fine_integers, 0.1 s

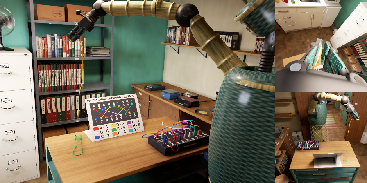R 1052 -28 1516, 60 36 -71, 52 -86 0, 12. Camera 12 919 1575, 50 -82 -26, -84 -53 5
105155,-2815,151551,-26326,-7329,-10815,1247

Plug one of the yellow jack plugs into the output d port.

105147,-2819,151563,-26329,-7331,-10810,0
